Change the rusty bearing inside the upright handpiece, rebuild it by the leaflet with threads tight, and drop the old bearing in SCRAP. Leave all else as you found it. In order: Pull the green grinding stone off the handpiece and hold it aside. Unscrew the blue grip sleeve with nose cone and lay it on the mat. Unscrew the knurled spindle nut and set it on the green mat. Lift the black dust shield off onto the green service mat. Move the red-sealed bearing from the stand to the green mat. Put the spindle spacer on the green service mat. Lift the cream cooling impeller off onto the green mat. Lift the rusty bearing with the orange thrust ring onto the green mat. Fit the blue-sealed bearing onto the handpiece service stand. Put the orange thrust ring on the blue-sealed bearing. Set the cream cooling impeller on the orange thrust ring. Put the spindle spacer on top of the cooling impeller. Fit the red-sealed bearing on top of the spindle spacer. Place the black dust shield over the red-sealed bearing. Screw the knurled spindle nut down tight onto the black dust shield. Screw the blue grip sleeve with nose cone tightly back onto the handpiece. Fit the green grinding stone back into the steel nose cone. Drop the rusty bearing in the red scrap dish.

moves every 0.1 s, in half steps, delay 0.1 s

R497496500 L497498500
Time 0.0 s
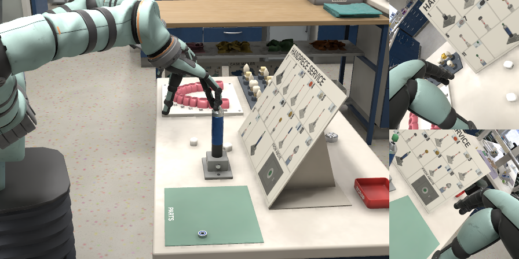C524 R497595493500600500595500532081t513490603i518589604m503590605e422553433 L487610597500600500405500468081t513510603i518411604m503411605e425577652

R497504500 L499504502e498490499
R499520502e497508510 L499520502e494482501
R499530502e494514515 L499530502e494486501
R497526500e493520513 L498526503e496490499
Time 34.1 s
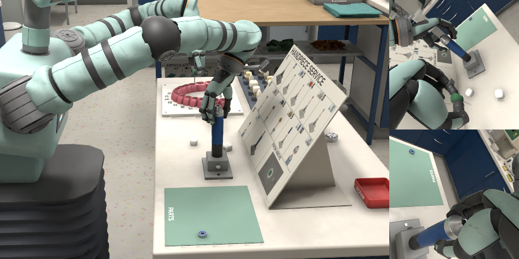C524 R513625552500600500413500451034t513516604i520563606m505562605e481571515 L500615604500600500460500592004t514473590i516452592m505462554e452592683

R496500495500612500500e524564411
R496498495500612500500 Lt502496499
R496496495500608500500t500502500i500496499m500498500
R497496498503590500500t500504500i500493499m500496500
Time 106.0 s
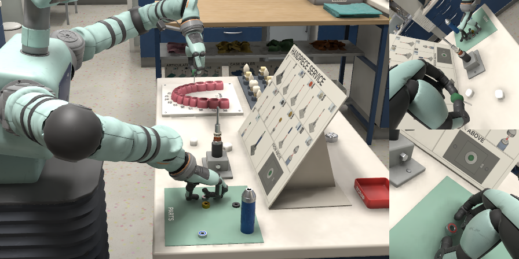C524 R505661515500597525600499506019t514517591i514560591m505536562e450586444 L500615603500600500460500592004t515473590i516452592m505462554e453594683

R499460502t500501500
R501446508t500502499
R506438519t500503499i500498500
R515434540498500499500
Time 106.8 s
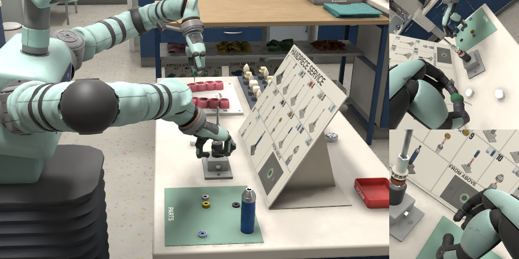C524 R513637530500598522600499506014t514520590i514557592m505536562e458576453 L500615604500600500460500592004t515473590i516452592m505462554e453594682

R510460569498500499500e546472560
R502476566i500501500
R499488563
R498496555
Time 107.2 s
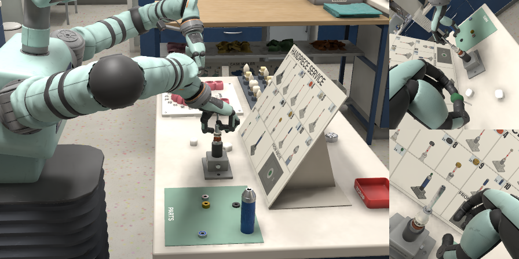C524 R514631545500598521600498506013t514521591i514558592m505536562e467571465 L500615604500600500460500592004t515473590i516452592m505462554e453593682

R496498544
R497498525
hold
hold
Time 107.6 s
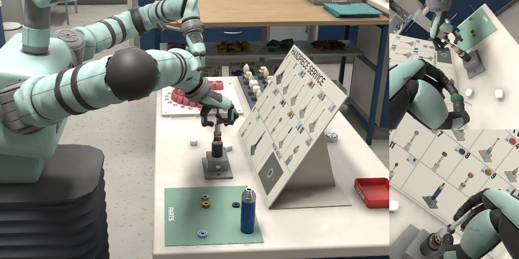C524 R514631552500598521600498506014t514521591i514558592m505536562e471571471 L500615604500600500460500592004t515473590i516452592m505462554e453593683

R497496498
hold
hold
R497504500
R496510499t501503500i500497500
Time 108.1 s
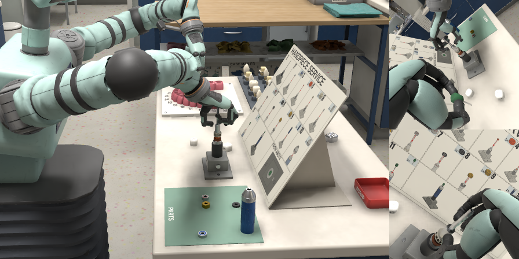C524 R514631552501598521600498506014t514521591i514558592m505536562e471571471 L500615604500600500460500592004t515473590i516452592m505462554e453593683

R497506498t501505500i501495500
hold
Ri500495500
Ri500495500
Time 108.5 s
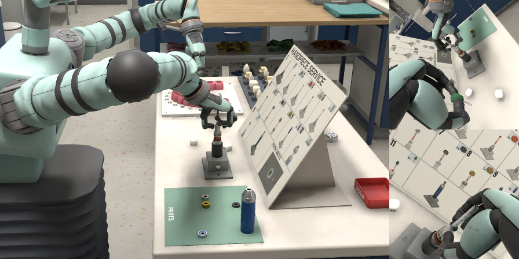C524 R514633552501598521600498506007t515525591i515553592m505536562e471572471 L500615604500600500460500592004t515473590i516452592m505462554e453593683

Rt500502499i500495500
Ri501495500
Rt500498500i500499500
Rt500501499i500498498m500500499
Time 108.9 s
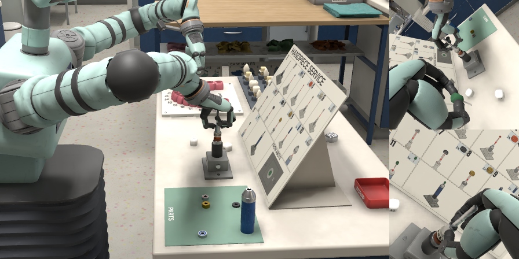C524 R514633552501598521600498506004t515526591i515549592m506536562e471572471 L500615604500600500460500592004t515473590i516452592m505462554e453593683

Ri500498498m500500497
Rt500504499i500497499
R497490500m500500497
R497480500m500500497
